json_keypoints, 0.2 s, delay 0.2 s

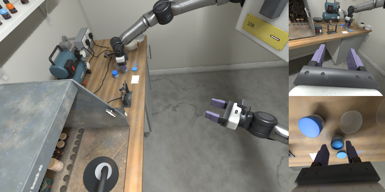R 661 -428 52, 0 0 -100, -28 -96 0, 49. L 396 161 175, 61 -78 -12, -79 -61 -5, 62. Base. Camera 707 407 731, -11 -61 -79, -94 33 -12
{"right": {"points": [660.9, -428.3, 171.8, 670.6, -395.3, 51.7, 651.2, -461.6, 51.8]}, "left": {"points": [322.4, 255.2, 189.7, 363.4, 136.3, 173.4, 428.2, 186.4, 177.5]}, "base": [0.0, 0.0, 0.000]}

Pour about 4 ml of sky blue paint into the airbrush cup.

{"right": {"points": [661.3, -428.4, 164.2, 665.6, -414.8, 44.2, 657.4, -442.6, 44.2]}, "left": {"points": [352.5, 201.3, 155.8, 388.4, 80.5, 142.2, 455.2, 127.9, 144.6]}, "base": [-0.1, -0.2, 0.000]}
